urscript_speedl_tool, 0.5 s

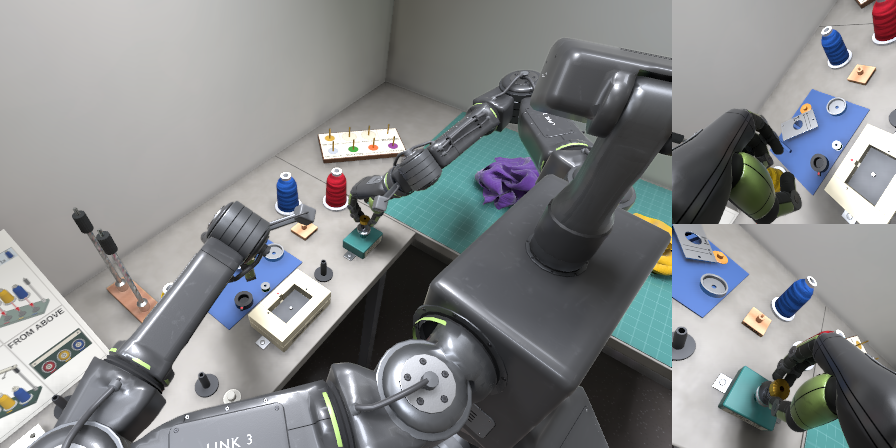R 82 692 672, 2 100 2, -77 0 63, 17, tips 15 32 124, 24 63 125, 7 64 125, -10 43 56, -22 42 51. L -154 592 456, -1 100 -1, 45 0 -89, 12, tips 17 -28 106, 17 -66 107, 7 -43 74, -10 -40 66, -22 -40 59. Base. Camera 782, 1 73 69, 100 -2 0

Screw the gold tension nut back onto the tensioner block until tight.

speedl(in_tool([0.003, 0.006, 0.001, 0.05, -0.02, 2.04]), a=5) # right
rq_move(249) # right
set_thumb([0.000, 0.000, 0.000]) # right
set_index([0.000, 0.000, 0.000]) # right
set_middle([0.000, 0.000, 0.000]) # right
set_ring([0.000, 0.000, 0.000]) # right
set_little([0.000, 0.000, 0.000]) # right
speedl(in_tool([-0.001, 0.001, 0.000, 0.00, 0.00, 0.00]), a=5) # left
rq_move(223) # left
set_thumb([0.000, 0.000, 0.000]) # left
set_index([0.000, 0.000, 0.000]) # left
set_middle([0.000, 0.000, 0.000]) # left
set_ring([0.000, 0.000, 0.000]) # left
set_little([0.000, 0.000, 0.000]) # left
set_base([0.000, 0.000, 0.000])
